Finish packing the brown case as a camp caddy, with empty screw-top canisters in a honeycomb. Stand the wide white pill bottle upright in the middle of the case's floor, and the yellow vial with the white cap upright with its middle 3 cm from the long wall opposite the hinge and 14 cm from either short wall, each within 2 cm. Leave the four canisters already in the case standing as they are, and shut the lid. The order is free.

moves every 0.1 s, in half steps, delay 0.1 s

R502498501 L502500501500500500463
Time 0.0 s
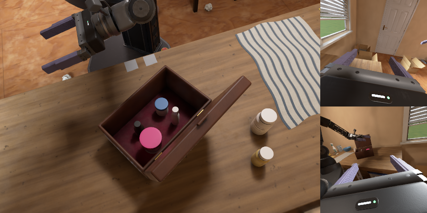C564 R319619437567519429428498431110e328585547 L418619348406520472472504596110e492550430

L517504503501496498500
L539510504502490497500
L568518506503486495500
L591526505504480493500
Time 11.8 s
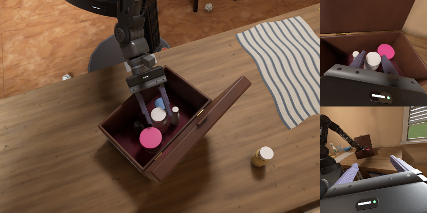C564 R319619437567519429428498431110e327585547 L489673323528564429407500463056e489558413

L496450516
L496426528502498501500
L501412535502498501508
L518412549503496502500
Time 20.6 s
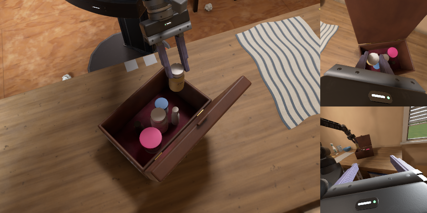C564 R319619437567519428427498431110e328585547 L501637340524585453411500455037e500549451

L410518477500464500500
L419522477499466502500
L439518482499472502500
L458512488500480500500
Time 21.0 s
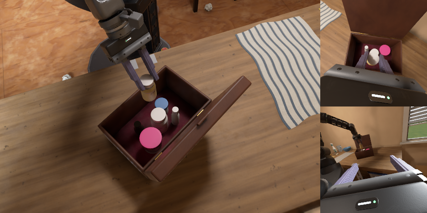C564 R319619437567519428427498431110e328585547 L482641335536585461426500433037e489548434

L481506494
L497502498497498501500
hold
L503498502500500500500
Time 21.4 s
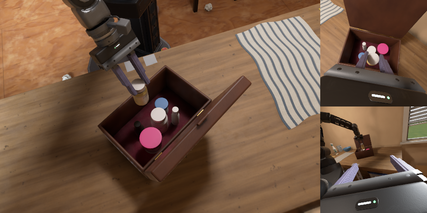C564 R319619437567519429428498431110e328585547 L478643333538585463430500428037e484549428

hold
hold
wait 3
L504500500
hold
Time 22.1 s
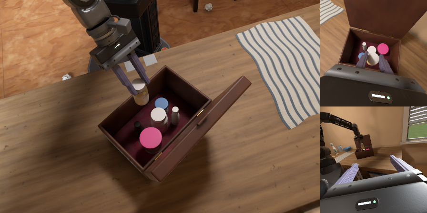C564 R319619437567519429428498431110e328585547 L478642333538585463430500428037e484549428

hold
hold
L502518501
L502540501
L502556501
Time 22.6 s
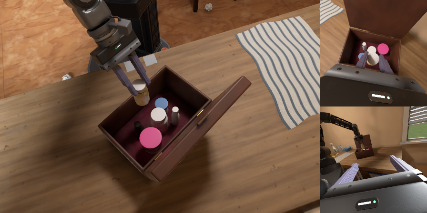C564 R319619437567519429428498431110e327585547 L479644333538585463430500428037e483549427

L502566501
L502572501
L502570501
L502568501
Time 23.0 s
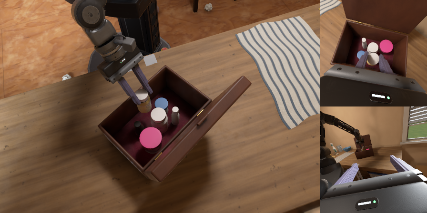C564 R319619437567519429428498431110e328585547 L479659333539585463431500428037e479551421

L502564501
L502552501
L502538501
L501526503
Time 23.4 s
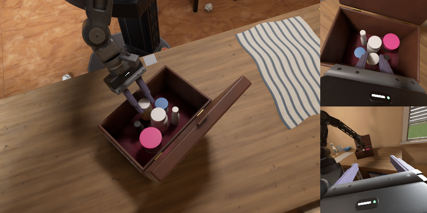C564 R319619437567519429428498431110e328585547 L479673333538585463430500428037e475555413

L501518503500500500511
hold
hold
hold
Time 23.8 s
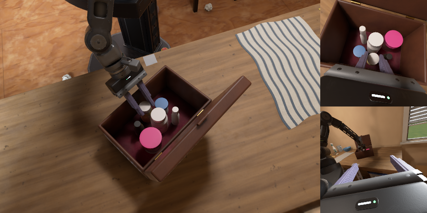C564 R319619437567519429428498431110e328585547 L479677333539585463430500428037e473556411

hold
hold
hold
hold
hold
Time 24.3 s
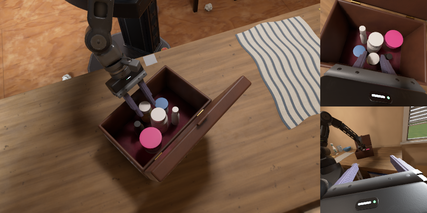C564 R319619437567519429428498431110e327585547 L479677333538585463430500428048e473556411

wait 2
L498478503
L494452506
L493428512
L494410515501502498540
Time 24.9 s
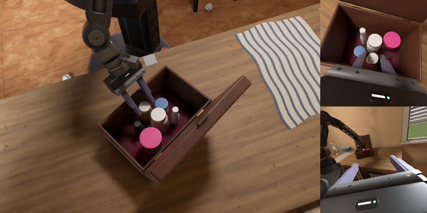C564 R319619437567519429428498431110e327585547 L478672334538585463430500428048e475554414

L499402518506512494540
L509402521509522489540
L517410523511526485540
L522420522512528484540
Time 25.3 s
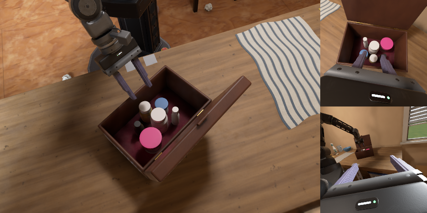C564 R319619437567519429428498431110e327585547 L477651338538584462424505435053e483549427

L523428515511530481540
L525436509511530481539
L525442500513530482500
L525448496513528482500
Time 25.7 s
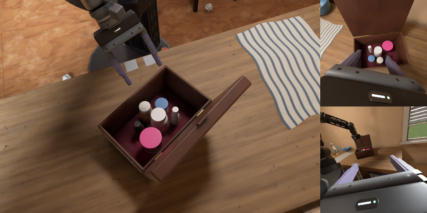C564 R319619437567519429428498431110e327585547 L482635341541582460413521455089e490547438

L525454491513528482500
L527460485513530482500
L528468479513528482500
L529472473511528481500
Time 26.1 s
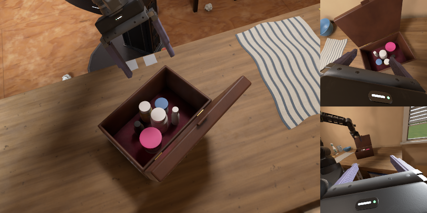C564 R319619437567519429428498431110e327585547 L487625339542581459410537478110e493547441

L529476468511528481500
L530480467513528482500
L530486459513528482500
L530490455511528481500
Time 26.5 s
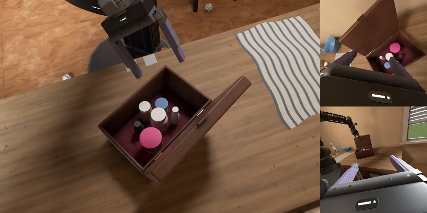C564 R319619437567519429428498431110e328585547 L494619332545578457414550502110e492547439

L532494451512528479500
L531498449514528480500
L533502445513528482500
L532504442511526481500
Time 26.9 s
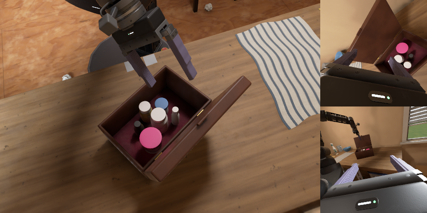C564 R319619437567519428427498431110e328585547 L500618322547576455425561525110e488548432

L532508440511526481500
L531512442513526482500
L525510452511520485500
L517506466506514490500
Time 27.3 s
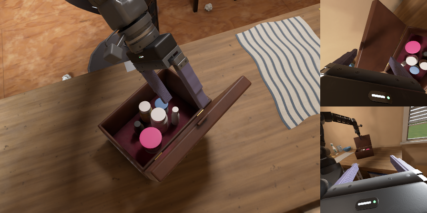C564 R319619437567519428427498431110e328585547 L507620308548574454441567546110e484551422

L508502482
hold
hold
hold
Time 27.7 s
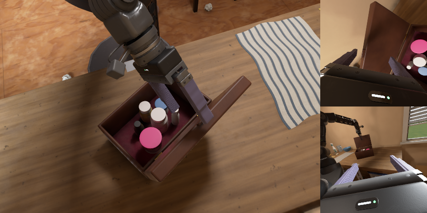C564 R319619437567519429428498431110e328585547 L509621303549573453447568551110e482553418

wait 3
L501500503
hold
hold
L510514494
L520532484e488510480
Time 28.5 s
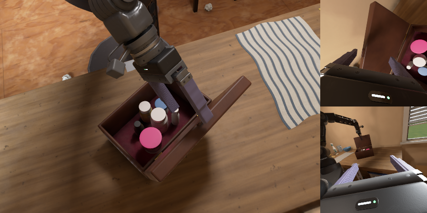C564 R319619437567519429428498431110e327585547 L509621304549573453447568551110e482553418

L524542477
L523542476
L523536483
L516524488498500499500
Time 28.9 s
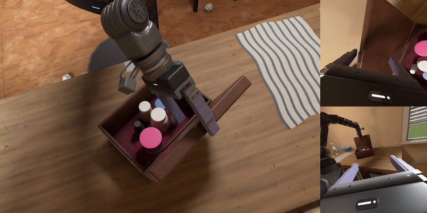C564 R319619437567519429428498431110e328585547 L514630299549573453447568551110e480556412

L504510500496500495500
L493496508491500492500
L486488517486500488500
L480488523483500481500
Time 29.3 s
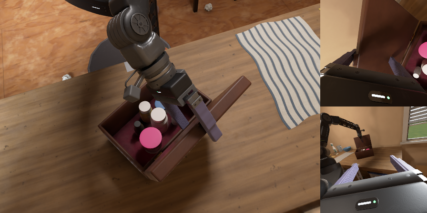C564 R319619436567519429428498431110e327585547 L515633298551570451449571549110e479557411

L474490529481500478500
L470492533479500477500
L469496535479500477500
L470500533479500477500
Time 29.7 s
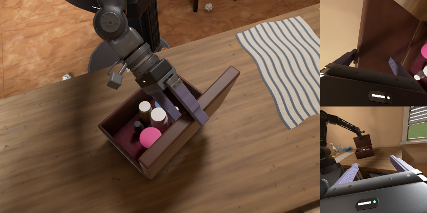C564 R319619437567519429428498431110e327585547 L509630304562552441463586536110e476553417

L471506532479500477500
L468506532481500480500
L463498537494502494500
L460488539508502507500
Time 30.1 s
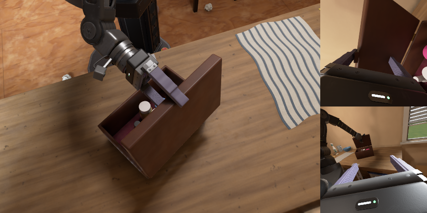C564 R319619437567519429428498431110e327585547 L502629311569528433480596519110e470553416

L457484547518500517500
L452492553526498524500
L448508556526498526500
L444524558526500526500
